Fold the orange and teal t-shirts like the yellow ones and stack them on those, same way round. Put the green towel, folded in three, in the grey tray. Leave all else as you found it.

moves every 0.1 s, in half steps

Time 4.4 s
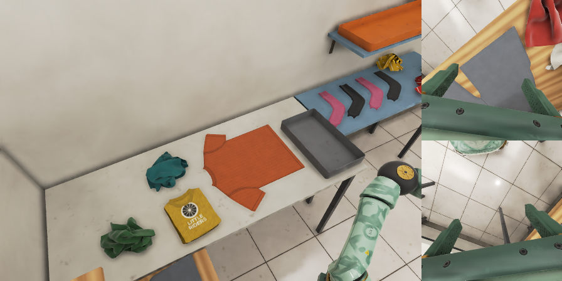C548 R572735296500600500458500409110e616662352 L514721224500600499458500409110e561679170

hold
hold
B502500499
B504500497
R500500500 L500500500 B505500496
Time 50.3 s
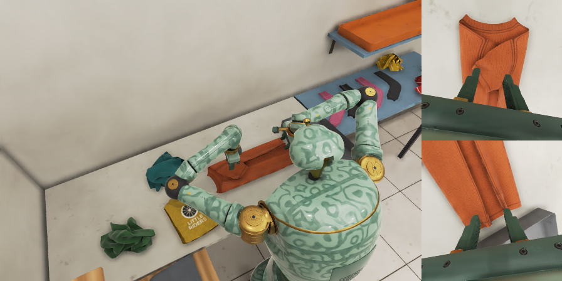C548 R573755462487595528477470592041e648692469 L506755434496600509475491596040e455721387

hold
hold
hold
B500501500
B500509500
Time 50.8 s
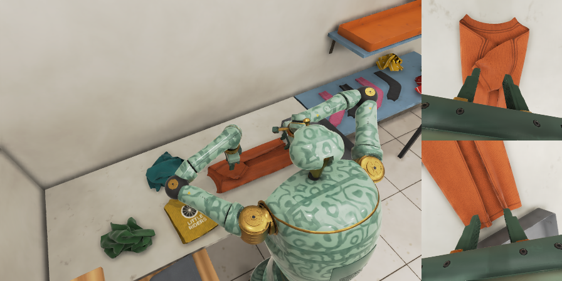C548 R573755462487595528477470593041e648692469 L506755434496600508475491596040e455721387

L499500498 B500523500
B500535500
B500537500
B500528500
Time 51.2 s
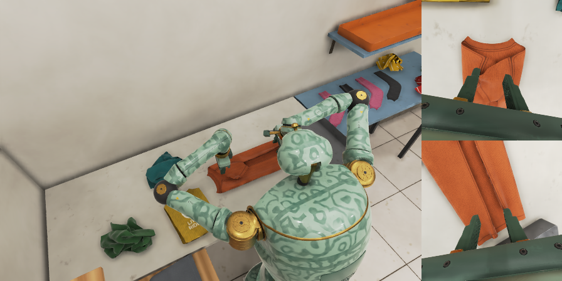C548 R561755457488595528477470592041e637692464 L494755429496600509475491596040e443721381

B500514500
hold
hold
hold
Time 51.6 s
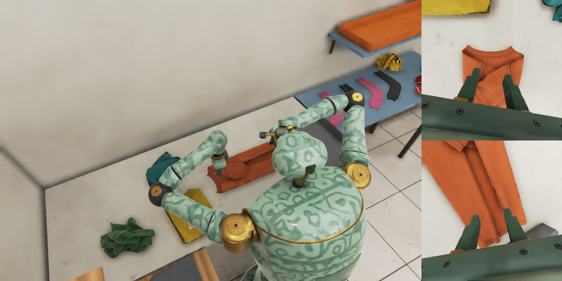C548 R558755456487595528477470593041e634692463 L492755428496600508475491596040e440722380

hold
R496498495500502500500 L498498501500502500500
R491498492499506502500 L499498504500506500500
R483500484497514503500 L497500509498514501500
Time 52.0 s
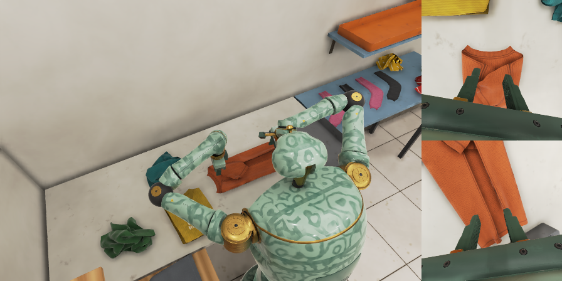C548 R557755455487595528479470593041e633692463 L491755428496600508477491597040e440722380

R474500476497518505500 L494500514498520501500
R463500467497524505500 L491502519498526501500
R456500463496530507500 L490502524498530501500e504504507
R451502460494532508500 L489502526498534501500e505504509
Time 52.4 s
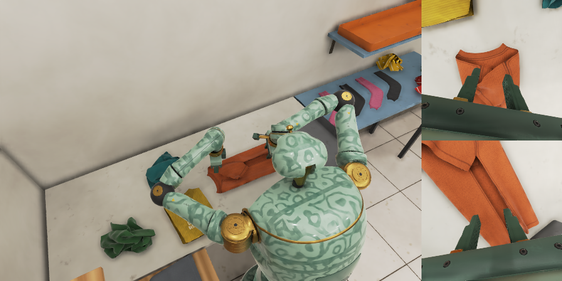C548 R550755449489595528497472596041e621692464 L490755432498600507495493600040e441723382

R449502461495534510500 L490504524498536501500e507506508
R449502461495534510500 L492506521496534501500
R449502461494532508500 L492506521496534501500
R449504461494532508500 L492506521498536501500e505506509
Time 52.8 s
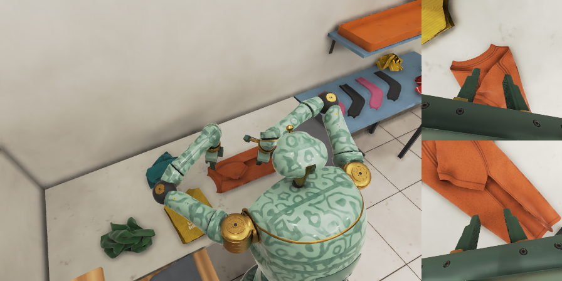C548 R539756440489596526523477595041e606693464 L487756437499600504521496598040e443725384

R447506463495534510497 L493508519498536499500e504500507
R447504463495534510500 L492508517498534501500e507504508
R448504465495534510500 L494508516498534501497e507508510
R447506468495534510500 L496510514498536501500e507510510
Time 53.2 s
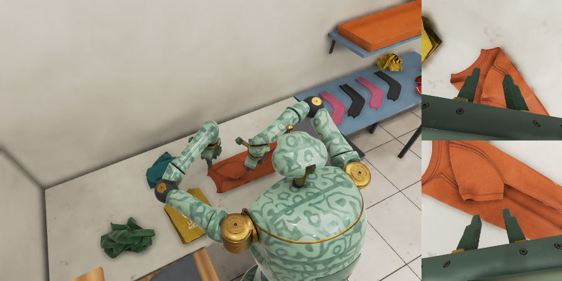C548 R527757433490596525548483586038e592696461 L486758442500600502546498589038e444726386

R445508468494532508500 L496512514496536501500e507508508
R445508468494532508500 L495512512498536501500e506506507
R445512470497534509500 L497516509500534500500
R445520470497534509500 L498522509500534500500
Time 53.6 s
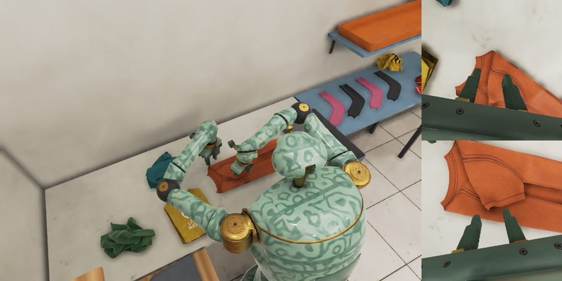C548 R515759426490597524569490572038e579700456 L485762444500600500568500573037e446728388

R445530470497534509500 L498528509500536500500
R446538472497532509500 L498532507501534502500e507530502
R448542474497530509500 L499534504501532502500
R455538476498526509500 L499532504500528500500
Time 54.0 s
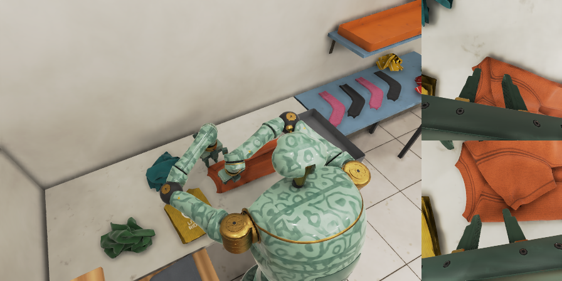C548 R503767420490597523585496553038e568707450 L484769446500600500584500554037e447735388

R463532482498522507497 L499526504502522499500
R475522487499514504497 L501516502502516499500
R485514492499508502500 L502510499500510500500
hold
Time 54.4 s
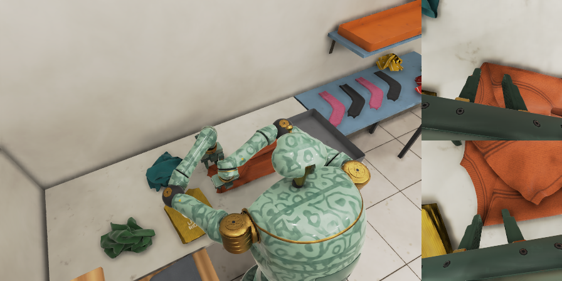C548 R498772417490597524591499542035e562712446 L484773447500600500591500542037e449740388

hold
hold
hold
hold
R501502498 L502502499502500499500
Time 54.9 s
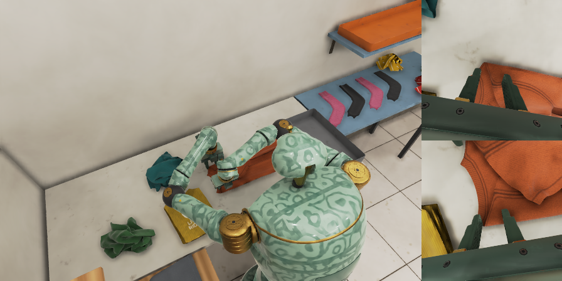C548 R497772417489597523591500542035e562712446 L484773447500600500591500542037e449740388

R501504498501502498500 L502504499
R501506496503502497500 L502508499501500498500
R501508496503500497500 L504510499503500495500
R503508497 L504510499
